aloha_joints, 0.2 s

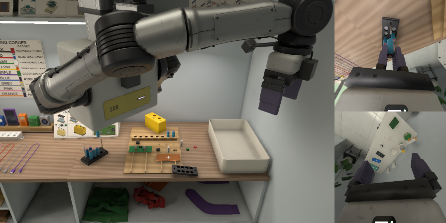R joints 122 0 -104 55 -56 98 -127, 578 31 723, 0 0 -100, 0 100 0, 94. L joints -48 30 -102 94 -53 -83 30, -387 120 188, 0 0 -100, 100 5 0, 16. Torso joints 586. Base. Camera 735 -486 944, -60 64 -47, 72 69 2
[-0.836, 0.518, -1.786, 1.639, -0.933, -1.447, 0.525, 0.18, 2.123, 0.007, -1.818, 0.952, -0.986, 1.708, -2.225, 1.00, 0.586, 0.000, 0.000, 0.000]

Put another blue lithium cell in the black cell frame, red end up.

[-0.835, 0.422, -1.748, 1.497, -0.915, -1.388, 0.602, 0.00, 2.123, 0.006, -1.818, 0.949, -0.986, 1.708, -2.226, 1.00, 0.586, 0.000, 0.000, 0.000]
